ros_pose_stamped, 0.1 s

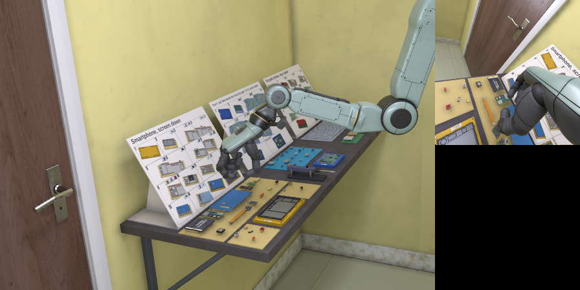R 564 310 126, 2 2 -100, 78 63 3, 17, tips 22 30 129, 23 78 131, 8 53 90, -13 48 80. Base. Camera -142 1501 649, 52 -80 -29, -85 -52 -9
pose: {position: {x: 0.5639, y: 0.3101, z: 0.1258}, orientation: {x: 0.431, y: 0.902, z: 0.012, w: 0.006}}
gripper: {position: 0.0165}
thumb: {thumb_x: 0.0221, thumb_y: 0.0297, thumb_z: 0.1289}
index: {index_x: 0.0232, index_y: 0.0781, index_z: 0.1309}
middle: {middle_x: 0.0078, middle_y: 0.0525, middle_z: 0.0895}
ring: {ring_x: -0.0132, ring_y: 0.0483, ring_z: 0.0799}
base: {forward: 0.0000, left: 0.0000, turn_left: 0.000}

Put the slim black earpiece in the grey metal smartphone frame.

pose: {position: {x: 0.5390, y: 0.3408, z: 0.0927}, orientation: {x: 0.371, y: 0.928, z: 0.019, w: 0.005}}
gripper: {position: 0.0091}
thumb: {thumb_x: 0.0221, thumb_y: 0.0357, thumb_z: 0.1289}
index: {index_x: 0.0242, index_y: 0.0731, index_z: 0.1309}
middle: {middle_x: 0.0078, middle_y: 0.0526, middle_z: 0.0895}
ring: {ring_x: -0.0131, ring_y: 0.0482, ring_z: 0.0806}
base: {forward: -0.0002, left: 0.0000, turn_left: 0.000}
